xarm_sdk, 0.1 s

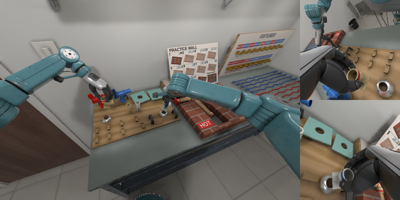R 566 -92 106, 1 -1 -100, 100 -1 1, 27, tips 15 25 124, 24 67 125, 6 67 125. L 540 238 160, 0 0 -100, 21 98 0, 27, tips 16 -25 124, 24 -66 126, 6 -66 125. Base. Head 0 43. Camera 154 0 510, 73 0 -68, 0 -100 0
right.set_servo_cartesian([565.6, -92.1, 105.8, 179.7, 0.4, 89.5])
right.set_gripper_position(237)
right.move_thumb(15.2, 25.2, 124.2)
right.move_index(24.1, 66.8, 125.0)
right.move_middle(6.1, 67.0, 125.1)
left.set_servo_cartesian([540.4, 237.8, 159.7, -179.9, -0.2, 168.1])
left.set_gripper_position(236)
left.move_thumb(16.1, -24.6, 124.2)
left.move_index(24.0, -66.4, 125.6)
left.move_middle(5.7, -66.2, 125.3)
base.move(0.0, 0.0, 0.0)
head.move(-0.1, 43.0)

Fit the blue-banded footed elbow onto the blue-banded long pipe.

right.set_servo_cartesian([529.5, -132.2, 110.5, 180.2, 0.4, 108.2])
right.set_gripper_position(104)
right.move_thumb(16.2, 39.2, 120.7)
right.move_index(22.9, 60.2, 123.6)
right.move_middle(5.8, 59.7, 122.7)
left.set_servo_cartesian([540.3, 237.8, 159.6, -179.9, -0.2, 168.1])
left.set_gripper_position(104)
left.move_thumb(17.5, -40.6, 120.2)
left.move_index(22.7, -57.7, 123.5)
left.move_middle(6.2, -58.5, 122.3)
base.move(0.0, -0.1, 0.0)
